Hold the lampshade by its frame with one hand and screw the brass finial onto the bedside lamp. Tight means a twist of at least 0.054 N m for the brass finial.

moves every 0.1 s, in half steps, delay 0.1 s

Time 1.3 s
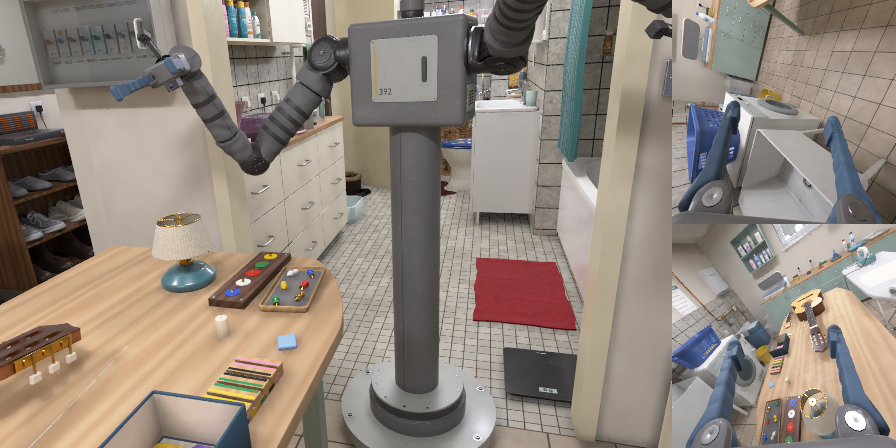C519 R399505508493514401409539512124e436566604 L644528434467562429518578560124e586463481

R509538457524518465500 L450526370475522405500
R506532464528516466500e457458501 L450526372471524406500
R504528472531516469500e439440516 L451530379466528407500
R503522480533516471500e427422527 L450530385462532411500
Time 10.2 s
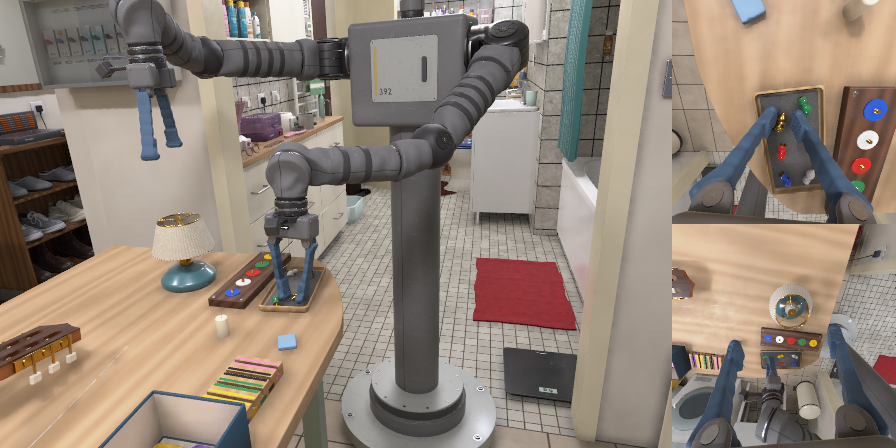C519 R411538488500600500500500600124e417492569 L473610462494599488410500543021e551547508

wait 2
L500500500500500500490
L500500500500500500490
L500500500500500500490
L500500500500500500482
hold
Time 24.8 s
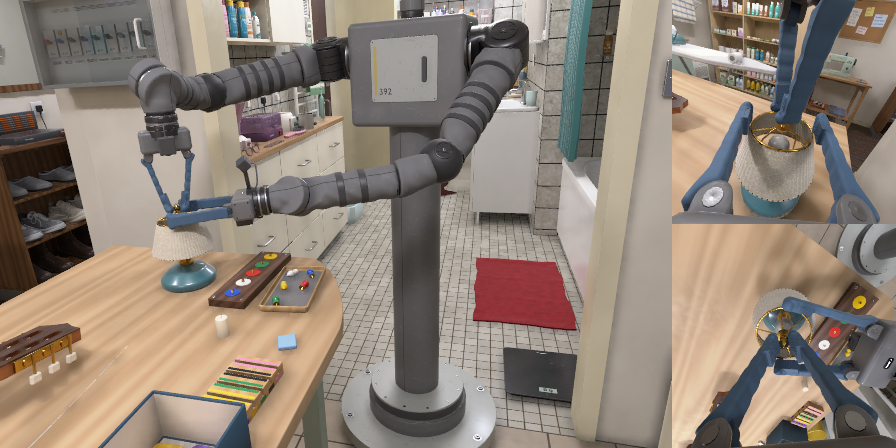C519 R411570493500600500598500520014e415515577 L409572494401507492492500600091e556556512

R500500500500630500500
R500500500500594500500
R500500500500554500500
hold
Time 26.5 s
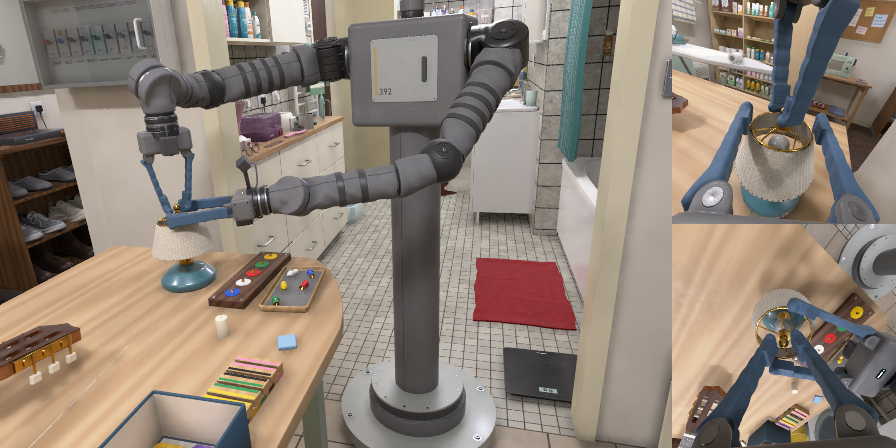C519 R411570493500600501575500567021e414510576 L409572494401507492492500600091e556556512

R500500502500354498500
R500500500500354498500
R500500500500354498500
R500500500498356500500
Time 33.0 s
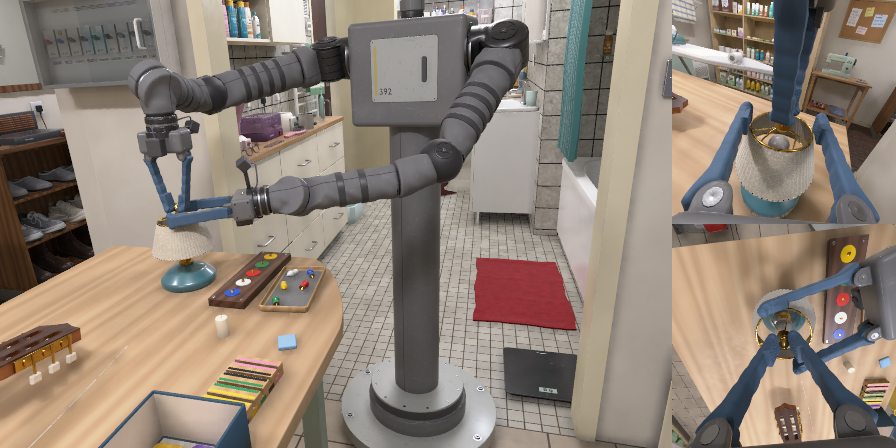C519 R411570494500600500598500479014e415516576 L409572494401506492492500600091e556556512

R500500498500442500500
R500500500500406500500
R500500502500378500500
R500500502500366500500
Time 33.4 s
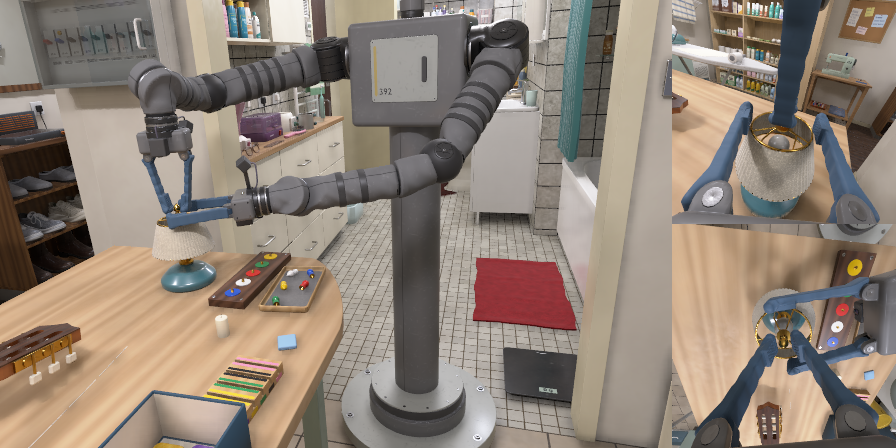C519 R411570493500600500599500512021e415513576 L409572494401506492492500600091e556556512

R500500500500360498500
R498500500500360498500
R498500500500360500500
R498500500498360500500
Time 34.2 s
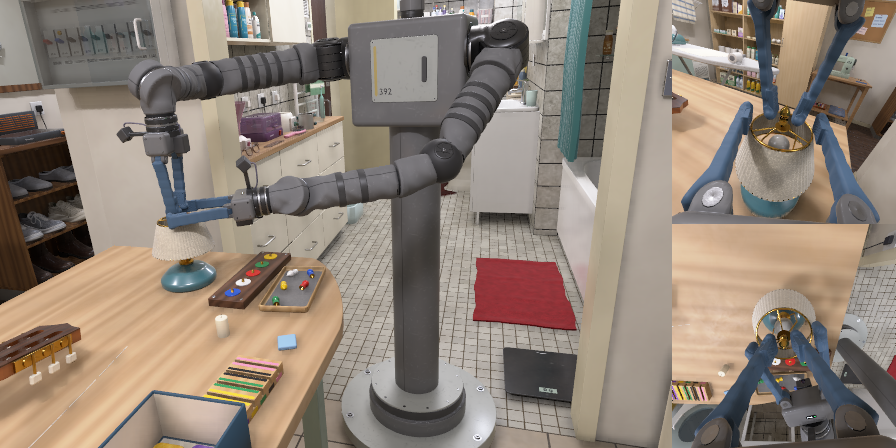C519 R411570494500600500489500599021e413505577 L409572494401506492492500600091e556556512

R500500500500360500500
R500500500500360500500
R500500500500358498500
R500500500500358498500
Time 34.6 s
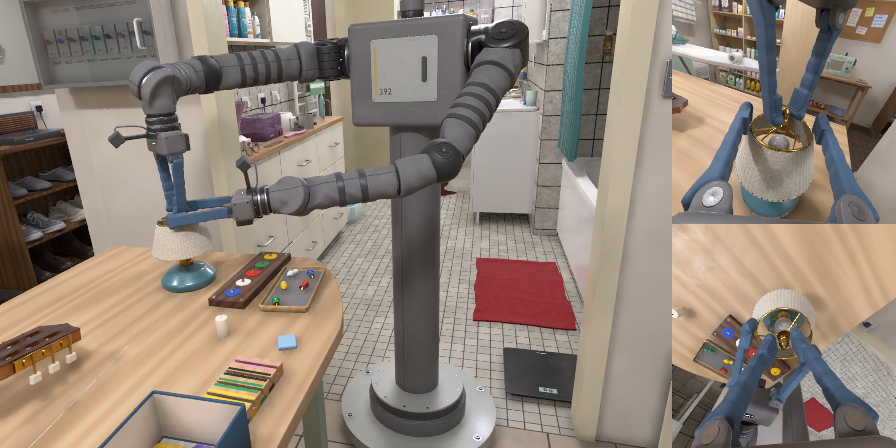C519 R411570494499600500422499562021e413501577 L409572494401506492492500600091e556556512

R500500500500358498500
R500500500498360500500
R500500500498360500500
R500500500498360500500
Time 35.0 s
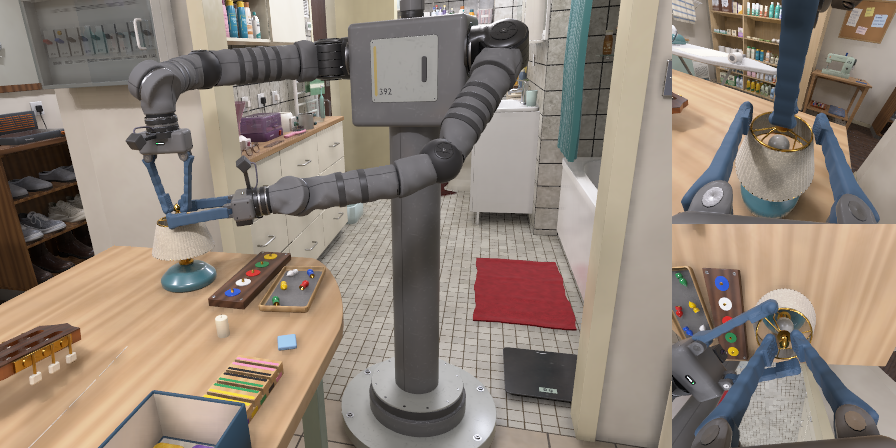C519 R411570494500600500401500489021e413498577 L409572494401506492492500600091e556556512

R500500500500358500500
R500498500500358500500
R500500500500358500500
R500500500500360500500
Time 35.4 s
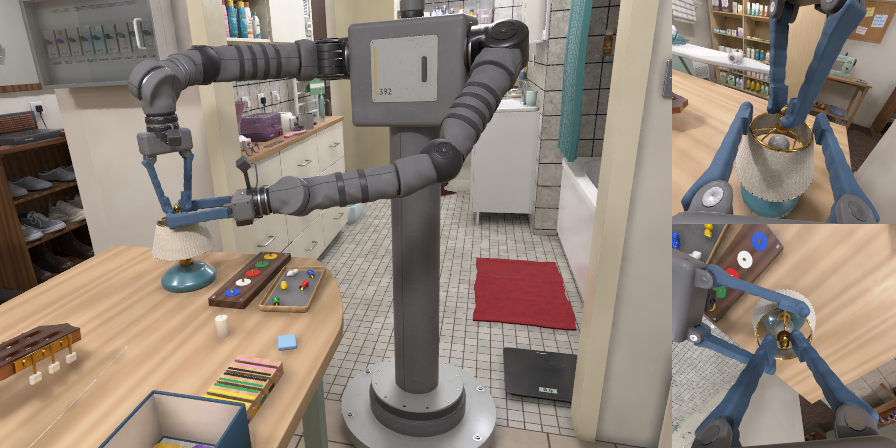C519 R411570494500600500438500422021e413495577 L409572494401506492492500600091e556556512

R498500500500360500500
R500500500500360500500
R498500500500358500500
R500500500500366500500
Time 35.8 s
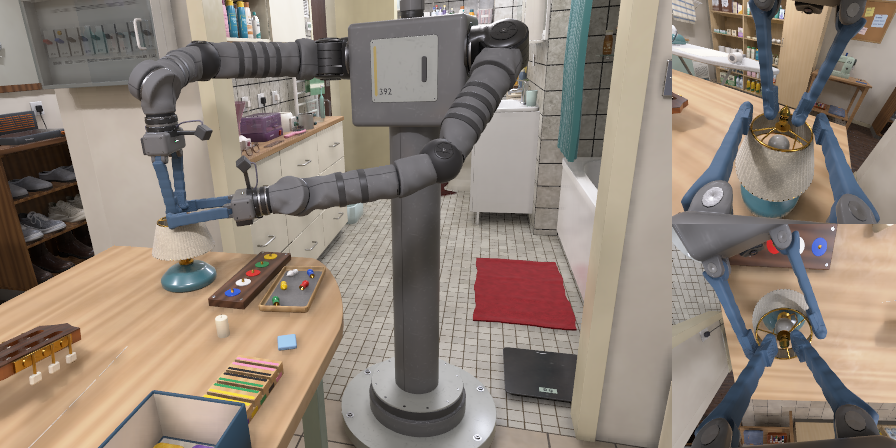C519 R411570494500600499511499401021e413493577 L409572494401506492492500600091e556556512

R500500500502402500500
hold
R500500500500478500500
hold
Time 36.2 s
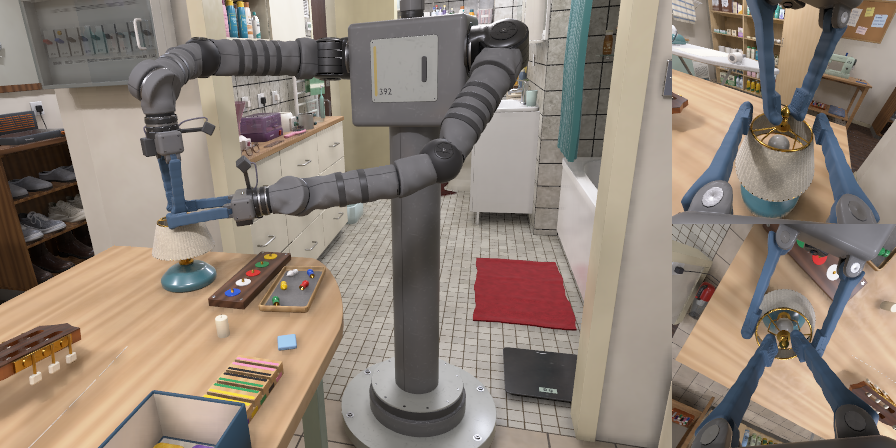C519 R411570493500600500559500419021e414492576 L409572494401506492492500600091e556556512

hold
R500500500
R500500500500504500491
R500498500500512500500
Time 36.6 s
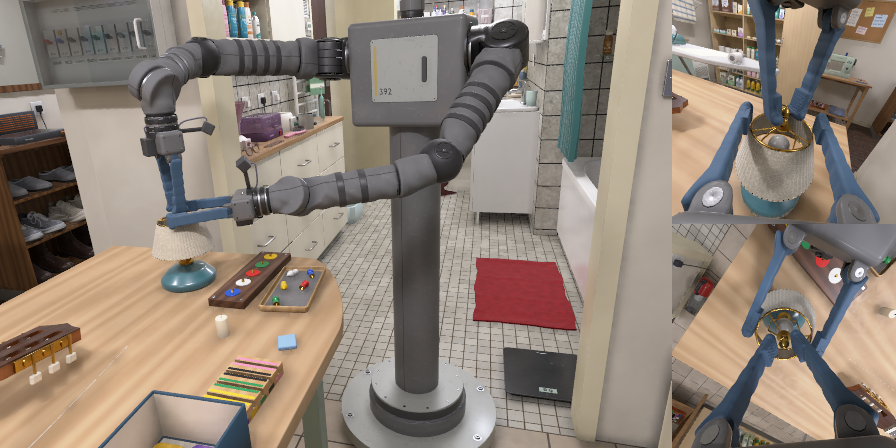C519 R411570494500600500560500420021e414492576 L409572494401506492492500600091e556556512

R500498500502538500500
R500500500502576500500
R500500500500610500500
R500500500500630500500e497520504
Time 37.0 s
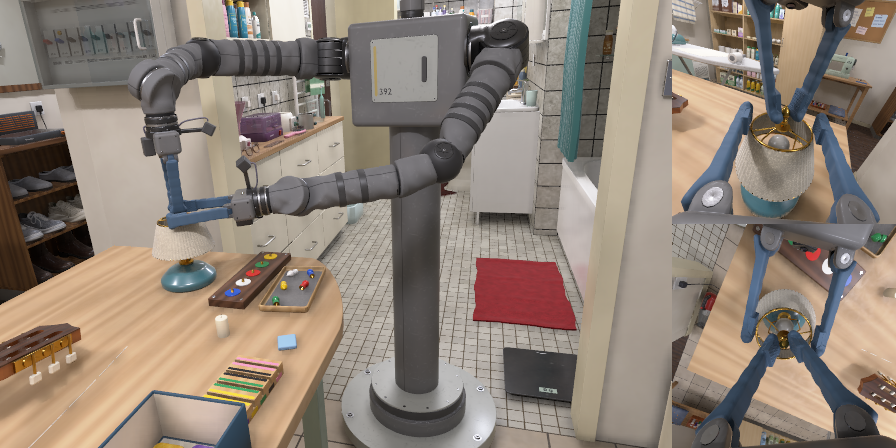C519 R411570494500600500530500405014e414492576 L409572494401506492492500600091e556556512

R500500500500638500497
R500500500500640500500
R500500500500640500500
R500500500500640500500
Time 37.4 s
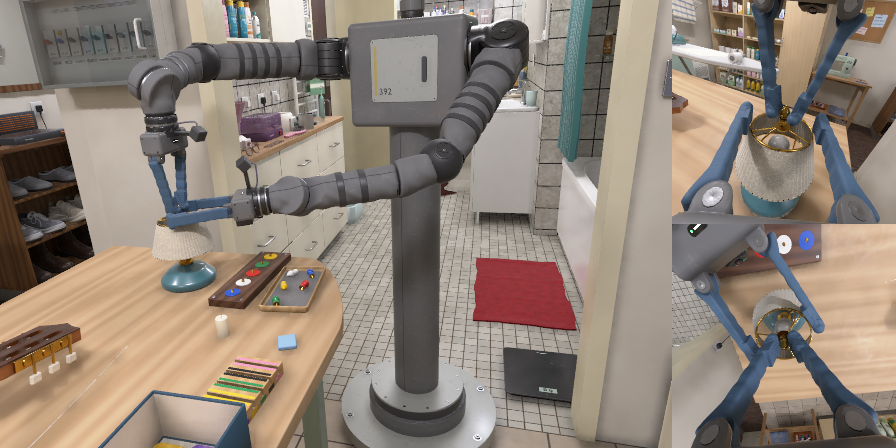C519 R411570493500600500455500411014e413496576 L409572494401506492492500600091e556556512

R500500500500642500500
R500500500500642500500
R500500500500642500500
R500500500500640500500
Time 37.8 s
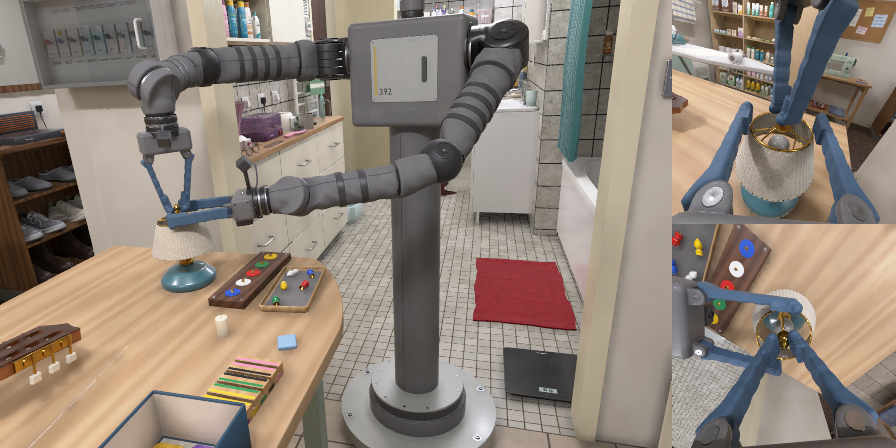C519 R411570493500600500405500469014e413498577 L409572494401506492492500600091e556556512

R500500502500640500500
R500500502500640500500
R500500500500642500500
R500500500500642500500
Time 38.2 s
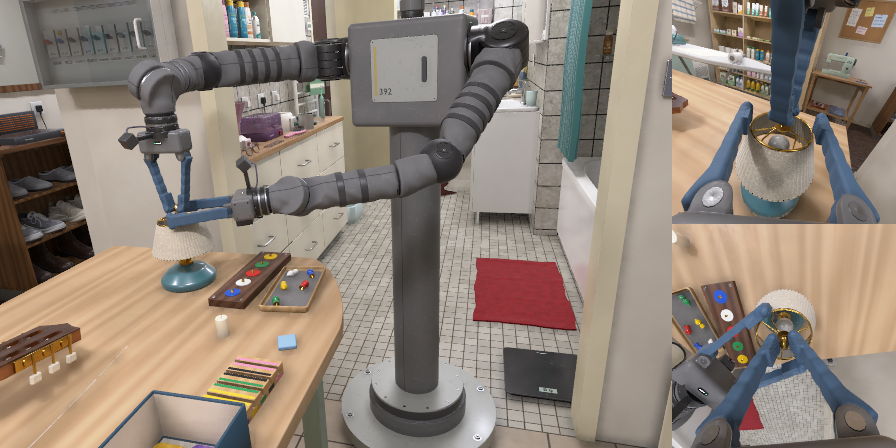C519 R411570493500600500411500545014e413501577 L409572494401506492492500600091e556556512

R500500500500642500500
R502500500500642500500
R502500500500640500500
R502500500500640500500
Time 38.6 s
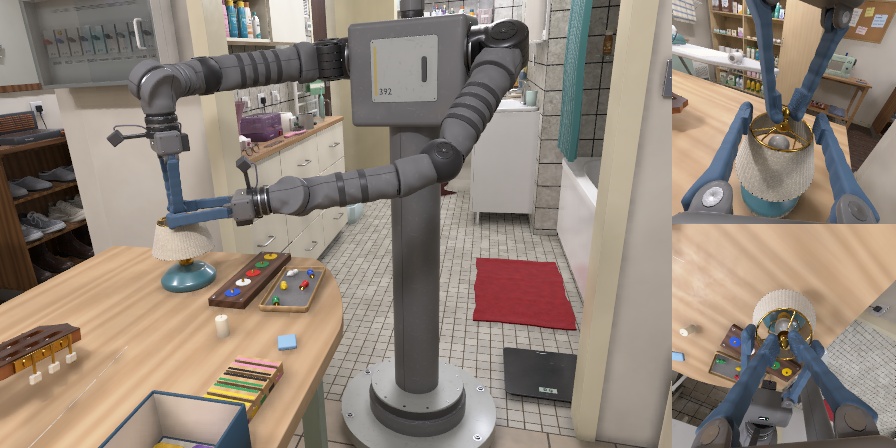C519 R411570494499600500469500595014e413504577 L409572494401506492492500600091e556556512

R502500500500640500500
R502500500500642498500e505530497
R502500500500642498500
R502500500500642498500
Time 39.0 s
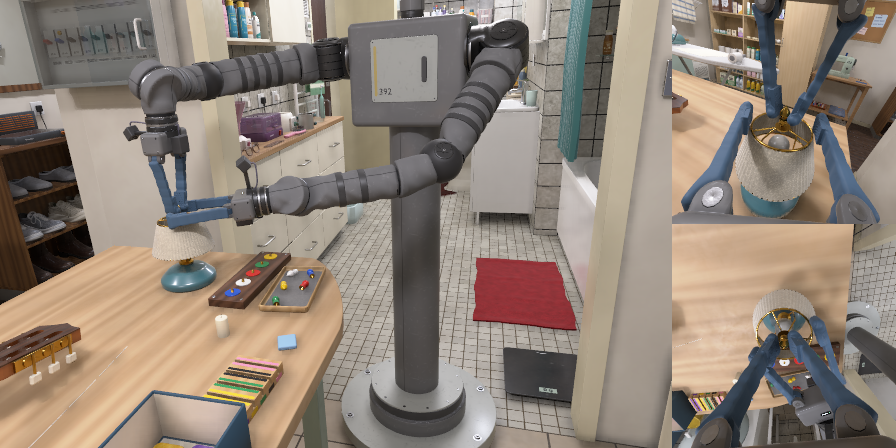C519 R411570494500600500545500589014e414508577 L409572494401506492492500600091e556556512

R502500500500640500500
R500500500500640500500
R500500498500640500500
R500500498500642500500
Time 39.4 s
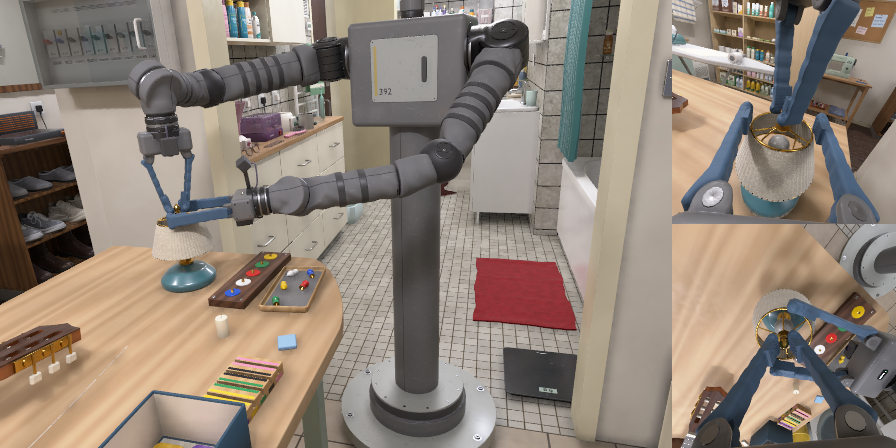C519 R411570494500600500595500531014e414512577 L409572494401506492492500600091e556556512

R500500498500618500500
R500500500500576500500
hold
hold
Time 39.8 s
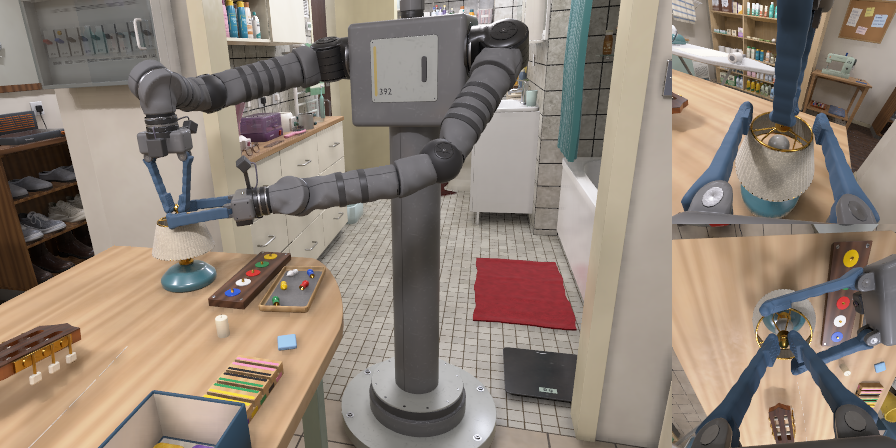C519 R411571494500600500598500480014e415515576 L409572494401506492492500600091e556556512

hold
hold
R500500498500492500507
R500500498500480500500
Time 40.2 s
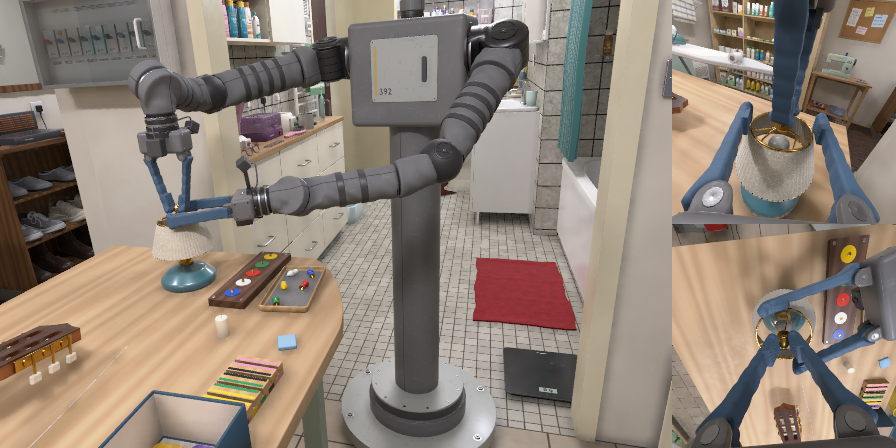C519 R411571494500600500598500480014e415515576 L409572494401506492492500600091e556556512

R500500498500442500500
R500500500500406500500
R500500500500378500500
R500500502500366498500
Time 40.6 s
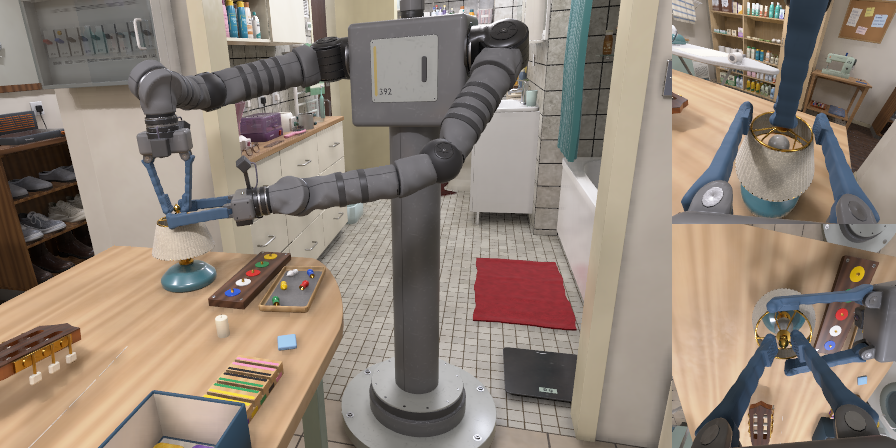C519 R411570493500600500598500522021e415513577 L409572494401506492492500600091e556556512

R500502500500360498500
R498500500500358500500
R500500500500358500500
R500500500500358500500
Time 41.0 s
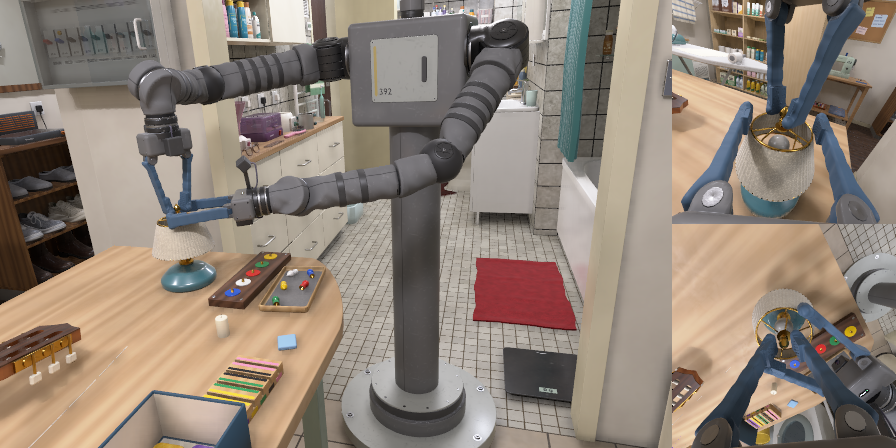C519 R411571494500600500554500584021e414508577 L409572494401506492492500600091e556556512

R500500500500360500500
R500500500500360500500
R500500500498360498500
R500500500500358498500
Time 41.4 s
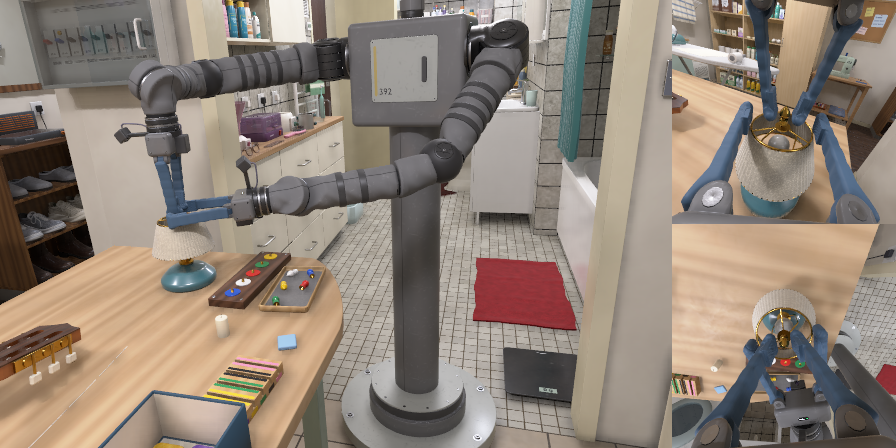C519 R411571493500600500479500598021e413504577 L409572494401506492492500600091e556556512

R500500500500358498500
R500500500500358500500
R500500500498360500500
R500500500498360500500
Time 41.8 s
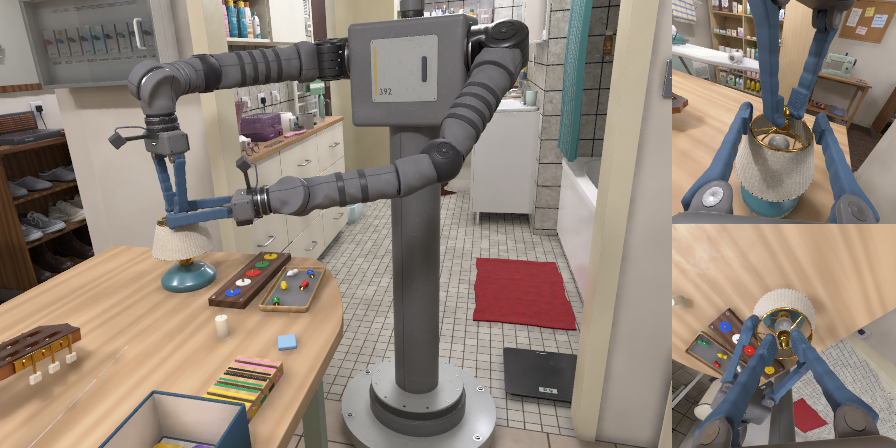C519 R411571494500600500416500554021e413501577 L409572494401506492492500600091e556556512

R498500500500360500500
R498500500500358500500
R500500500500358500500
R500500500500358500500
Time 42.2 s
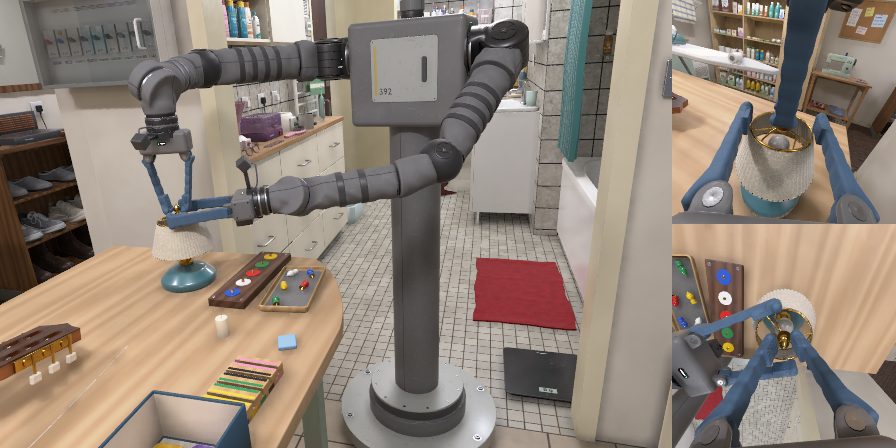C519 R411571493500600500401500488021e413499577 L409572494401506492492500600091e556556512

R500500500500358500500
R500498500500358498500
R500500500500360498500
R500500500500360500500
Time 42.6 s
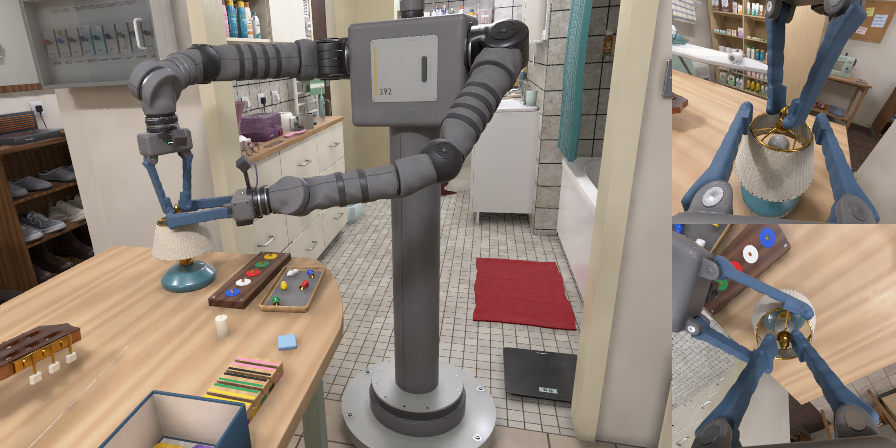C519 R411571494500600500447500415021e413495576 L409572494401506492492500600091e556556512

R500500500500360500500
R500500500500358500500
R500500500500358500500
R500500500500366500500
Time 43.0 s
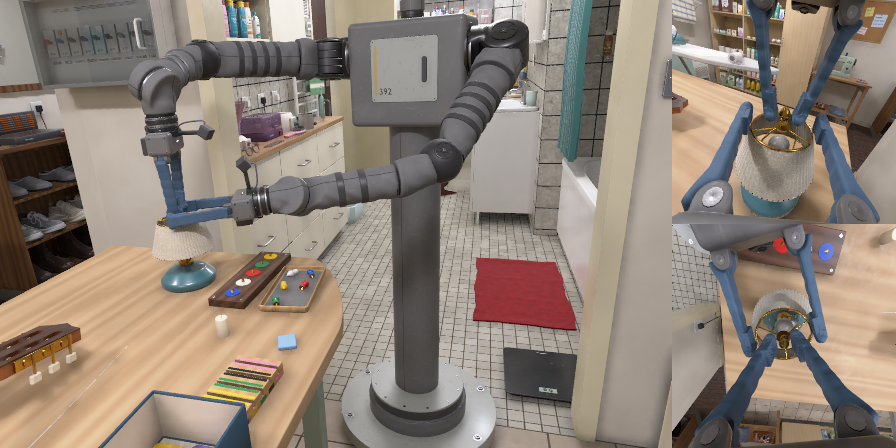C519 R411571494500600500522500402021e414493576 L409572494401506492492500600091e556556512

R500500500500402500500
hold
hold
hold
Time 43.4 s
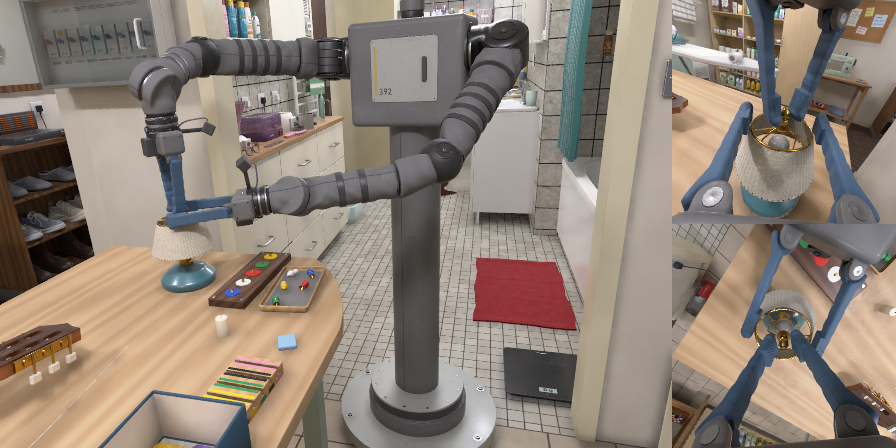C519 R411571493500600500560500420021e414492576 L409572494401506492492500600091e556556512

R500500500500498500500
hold
hold
R498500502500508498491
R498500502502522498500
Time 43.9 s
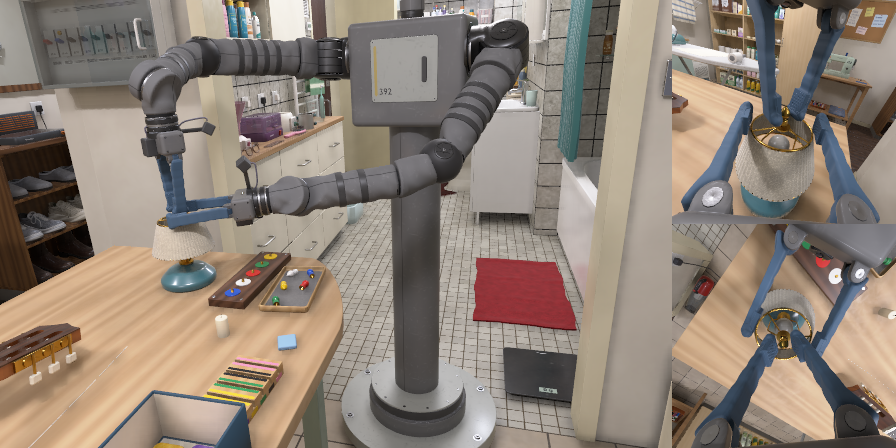C519 R411570494500600500560500420021e414492576 L409572494401506492492500600091e556556512

R500500502502558498500
R500500500500594500500e498516502
R500500500500622500500
R500500500500634500500
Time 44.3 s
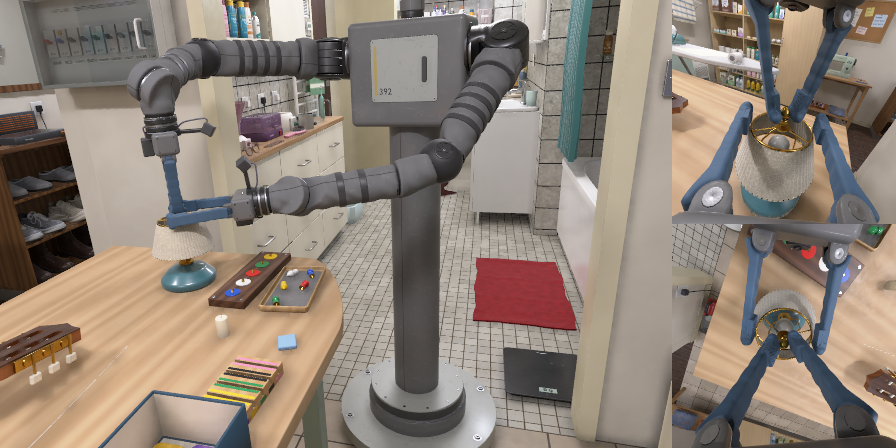C519 R411571494501600500522500402014e414493576 L409572494401506492492500600091e556556512

R500500500500640500500
R500500500500640500497
R500500500500642500500
R500500500500642500500
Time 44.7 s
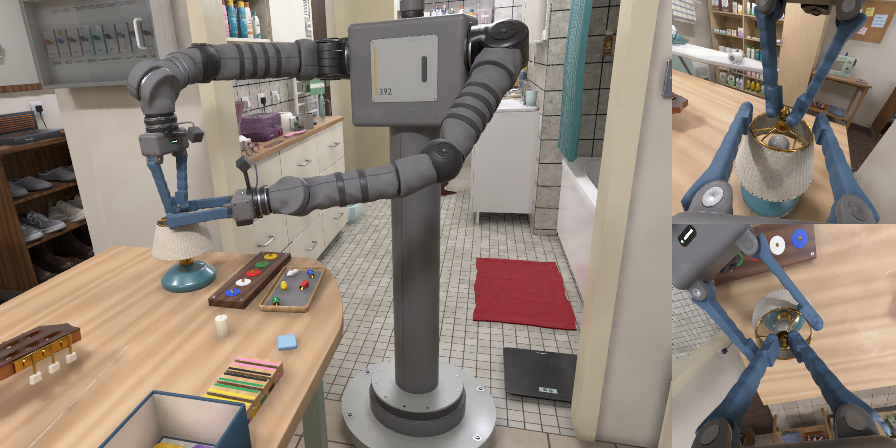C519 R411571494501600500447500415014e413496577 L409572494401506492492500600091e556556512

R500500500500642500500
R500500502500642500500
R500500502500640500500
R500500502500640500500
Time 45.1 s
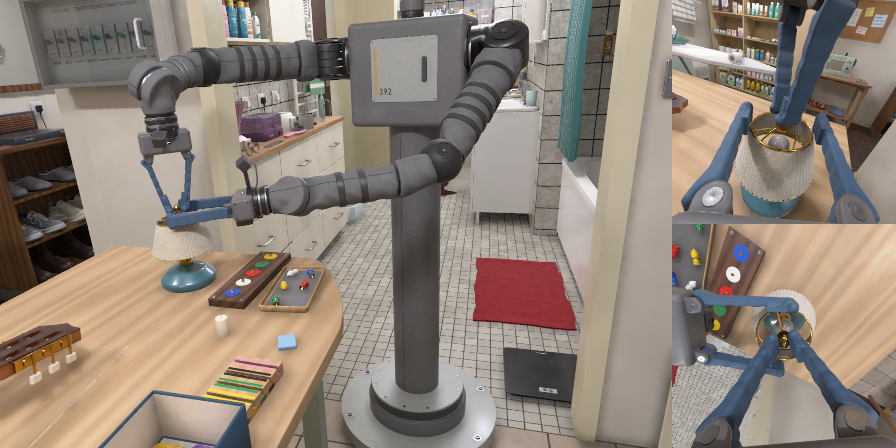C519 R411571493500600499403500477014e413498577 L409572494401506492492500600091e556556512

R500500500502640500500
R500500500502642500500
R500502500500642500500
R500500502500642500500
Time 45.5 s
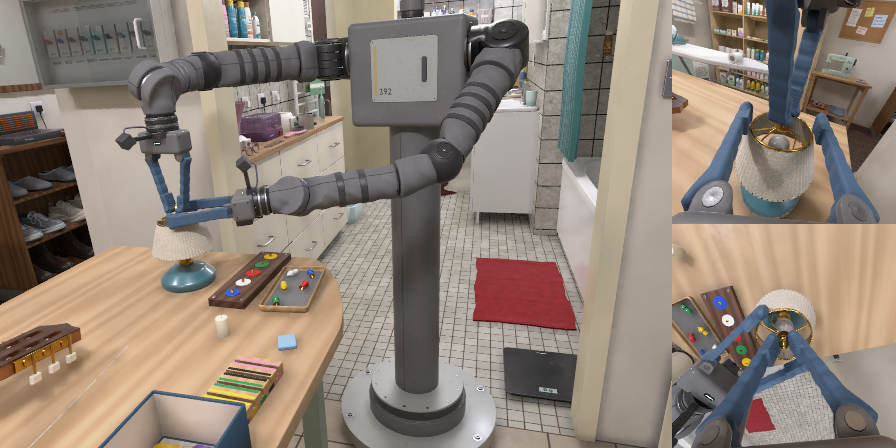C519 R411571493500600500415500553014e413501577 L409572494401506492492500600091e556556512

R500500502500642500500
R500502502500642500500
R500502500500642500500
R500502500500640500500
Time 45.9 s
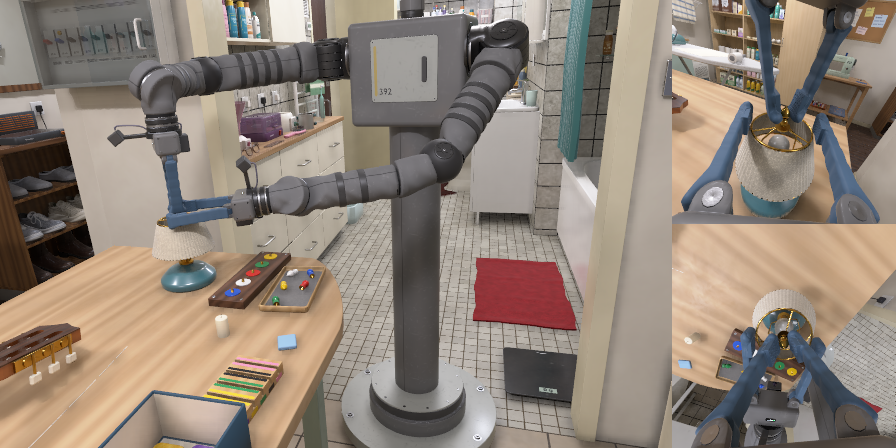C519 R411571494499600499478500598014e413504577 L409572494401506492492500600091e556556512

R502502500500640500500e505530497
R500502500500640500500
R500502500500642500500
R500502500500642498500
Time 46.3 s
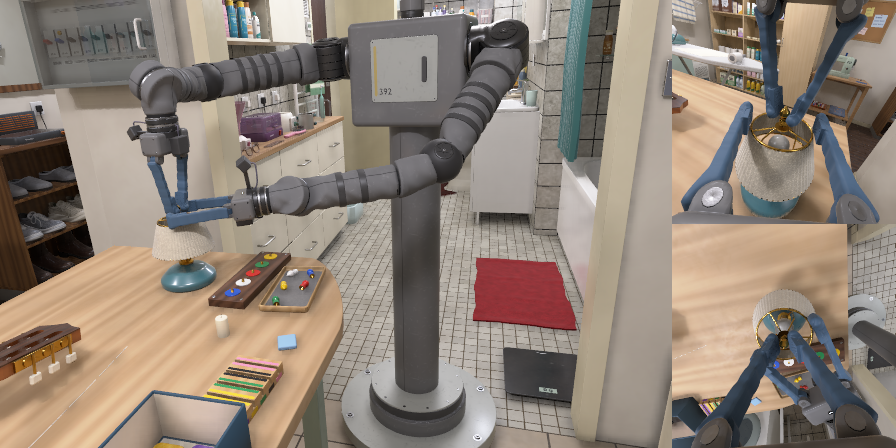C519 R411571494499600500553501585014e414509577 L409572494401506492492500600091e556556512

R500502500500642498500
R500502500500642500500
R500502500500640500500
R500502500500634500500
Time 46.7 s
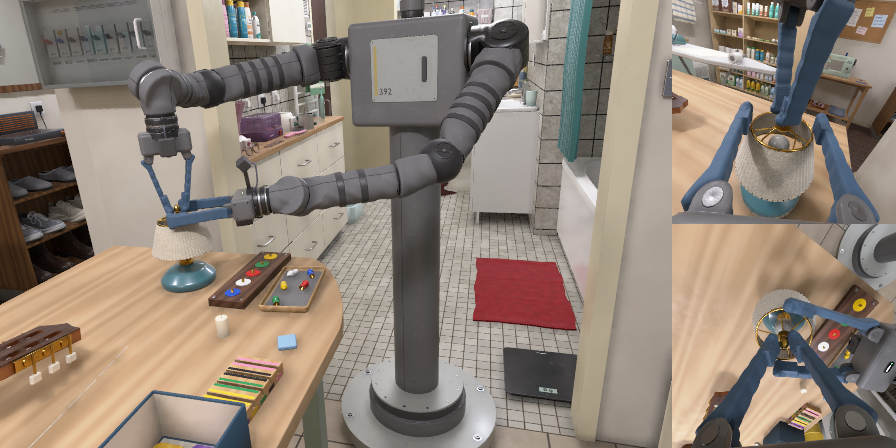C519 R411571494500600500598500522014e414513577 L409572494401506492492500600091e556556512

R500502500500598500500
hold
hold
hold
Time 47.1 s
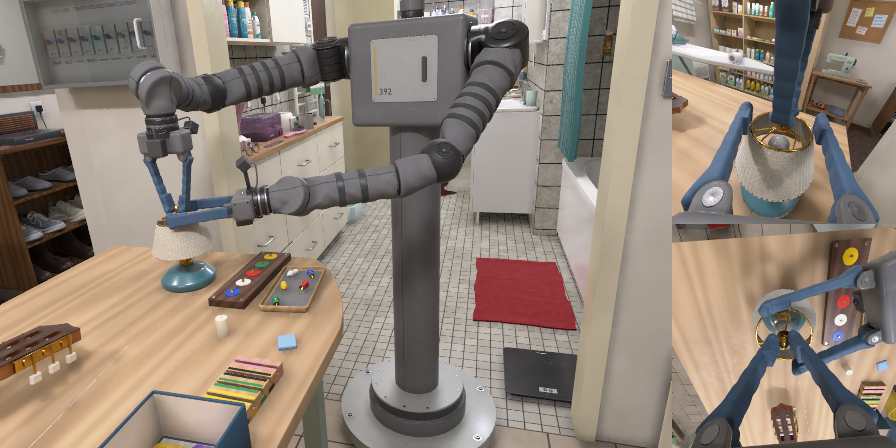C519 R411571494500600500598500480014e415515576 L409572494401506492492500600091e556556512

hold
hold
R500502500500492498507
R500502500500478498500
R500502500500442498500
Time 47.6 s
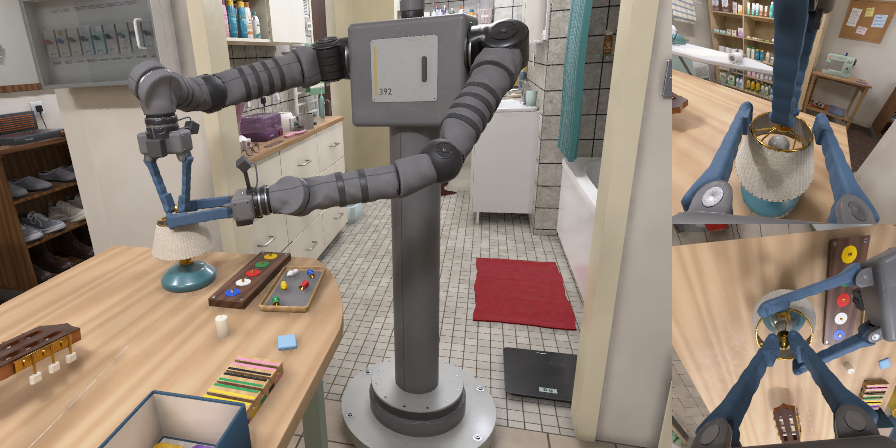C519 R411571494500600500598500481015e415515576 L409572494401506492492500600091e556556512

R500500500500406500500
R500498500500378500500
R500498500498366500500
R500500500500360500500
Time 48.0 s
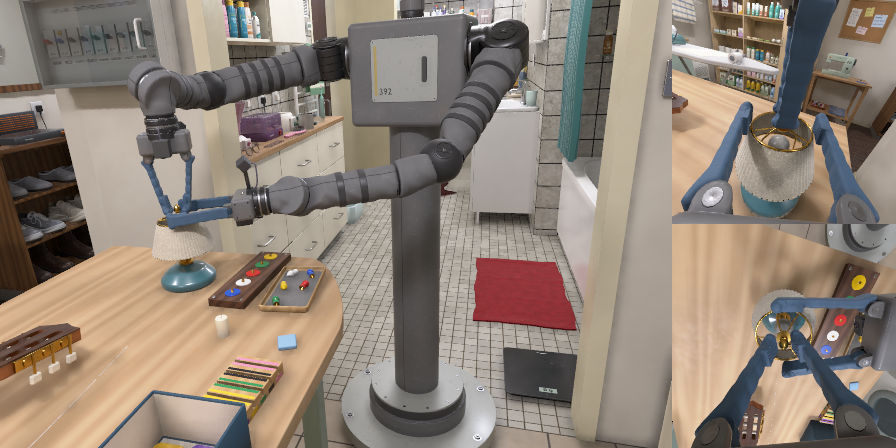C519 R411571494500600501595500531021e414511577 L409572494401506492492500600091e556556512

R500500500500360500500
R500500500500358500500
R500498500500360500500
R500498500498358498500
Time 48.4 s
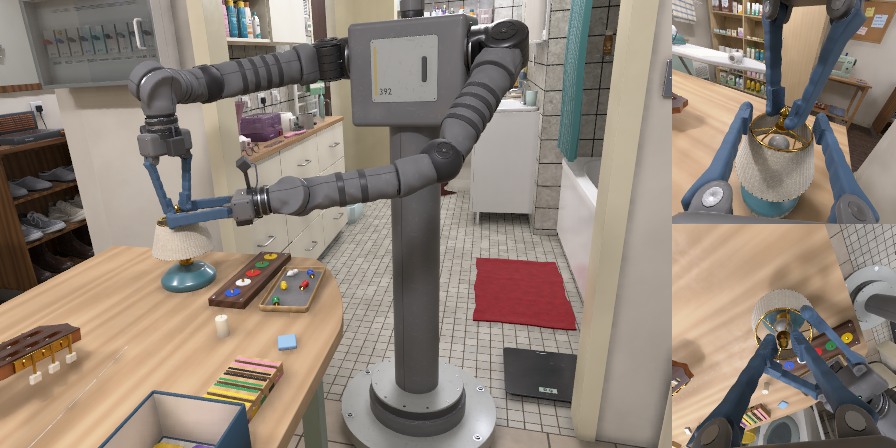C519 R411571494500600501545500589021e414507577 L409572494401506492492500600091e556556512

R500500500500358498500
R498500500500358500500
R498500500500360500500
R500500500498360500500
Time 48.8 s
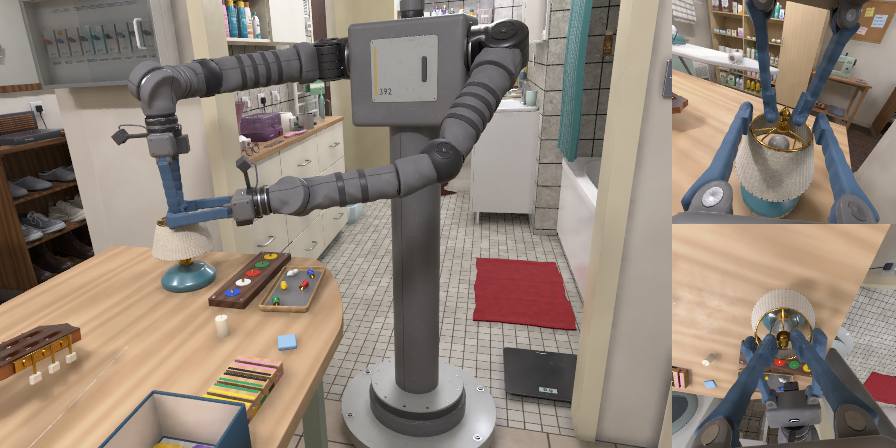C519 R411571494500600501468499595021e413503577 L409572494401506492492500600091e556556512

R500500500500360500500
R500500500500358500500
R500500500500358500500
R500500500500358498500
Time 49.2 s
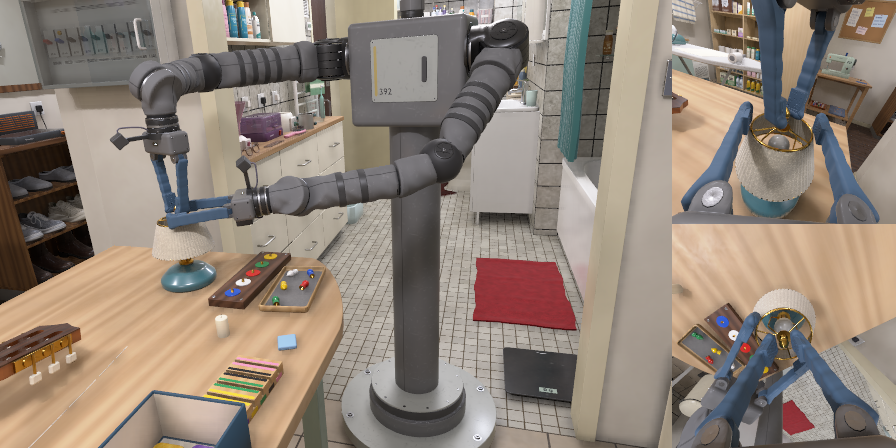C519 R411571494499600500411499545021e413500577 L409572494401506492492500600091e556556512

R500500500500358498500
R498500500500360500500
R500500500498360500500
R500500500498358500500
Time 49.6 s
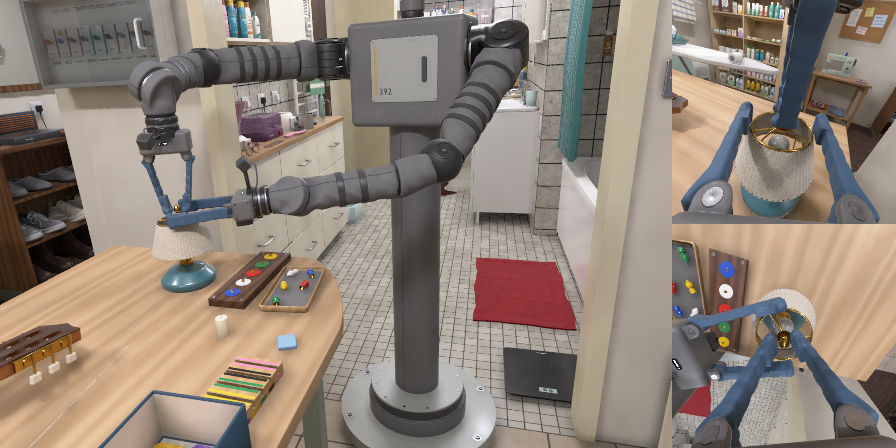C519 R411571494500600500405500468021e413497577 L409572494401506492492500600091e556556512

R500500500500358500500
R500500500500358500500
R500500500500360500500
R500500500500360500500
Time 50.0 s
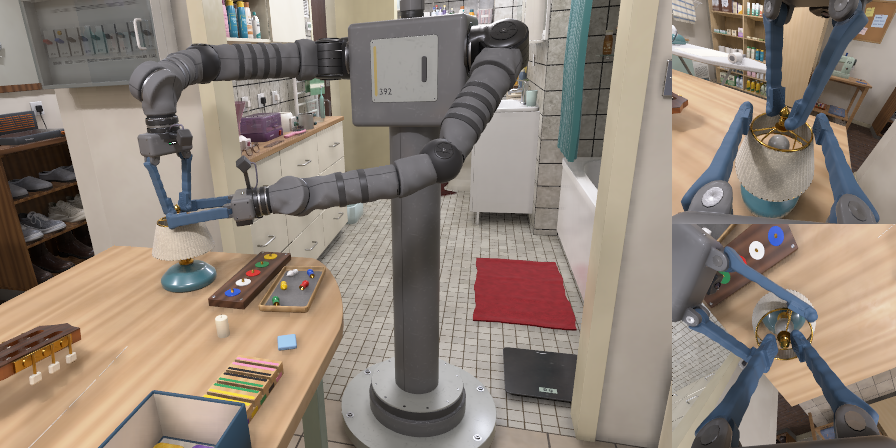C519 R411571494500600499456499410021e413495577 L409572494401506492492500600091e556556512

R500500500500358500500
R500500500500358500500
R500500500500366500500
R500500500500402500500
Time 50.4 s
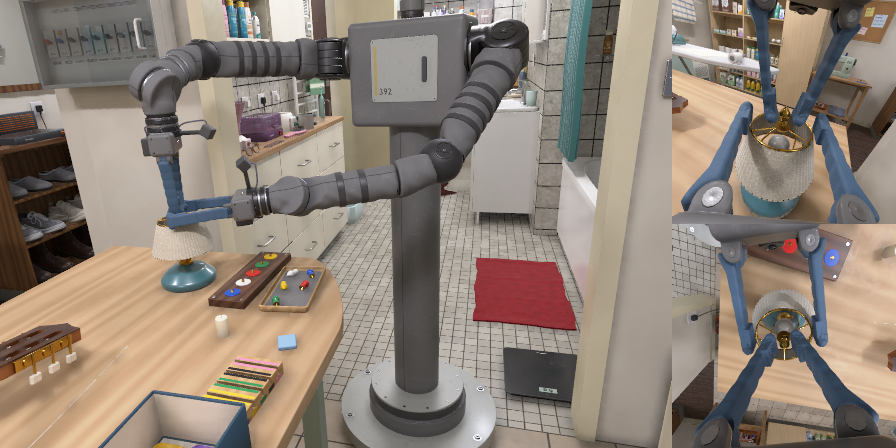C519 R411571494500600499532499405021e413492577 L409572494401506492492500600091e556556512

hold
R498500500502478500500
hold
hold
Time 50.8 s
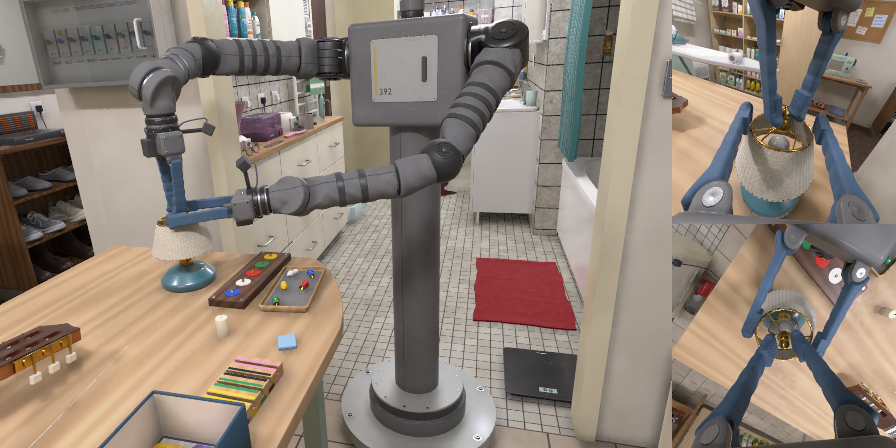C519 R411571494500600499561499421021e414492576 L409572494401506492492500600091e556556512

R500500500
hold
R502500500500504500491
R502498500500512500500
R502498500500538500500
